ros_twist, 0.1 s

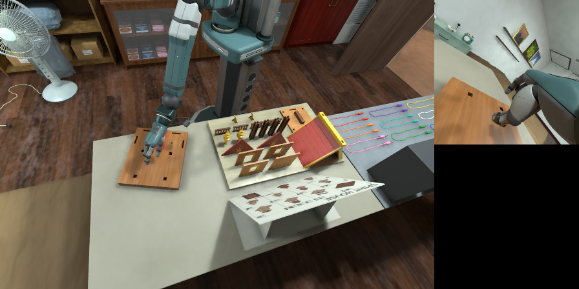R 678 372 893, 41 24 -88, 76 44 48, 33, tips 15 14 124, 16 80 125, 6 43 74. Base. Camera 741 792 1588, -38 -40 -84, -80 59 8

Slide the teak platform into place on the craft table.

twist: {linear: {x: 0.000, y: 0.000, z: 0.000}, angular: {x: 0.00, y: 0.00, z: 0.00}}
gripper: {position: 0.029}
thumb: {thumb_x: 0.000, thumb_y: 0.011, thumb_z: 0.000}
index: {index_x: -0.005, index_y: -0.016, index_z: 0.000}
middle: {middle_x: 0.000, middle_y: 0.000, middle_z: 0.000}
cmd_vel: {linear: {x: -0.021, y: 0.000}, angular: {z: -0.15}}
